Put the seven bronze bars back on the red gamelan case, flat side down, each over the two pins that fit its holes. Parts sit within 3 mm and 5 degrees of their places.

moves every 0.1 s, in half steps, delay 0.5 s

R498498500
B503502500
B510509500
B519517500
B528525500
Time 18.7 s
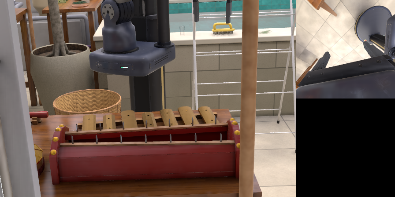C520 R553587679500600499412501547110e490498728

R498502498 B535531500
B541537500
B545540500
B546541500
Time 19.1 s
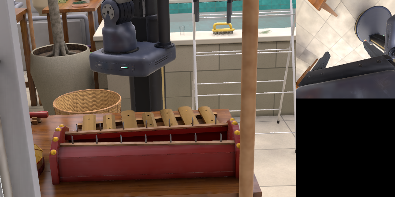C520 R554586674500600499412501547110e492498723

B547542500
B544540500
B539535500
B533530500
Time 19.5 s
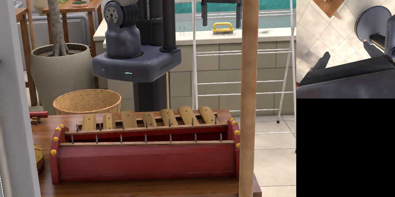C520 R559587654500600499412500547110e496498707

B526523500
B517515500
B508507500
hold
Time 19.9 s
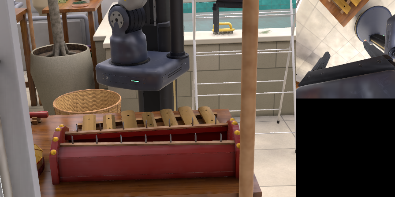C520 R565587628500600500412500547110e502498681

hold
R494502499500498500460
R483506492498496500460
R465510487498492500460
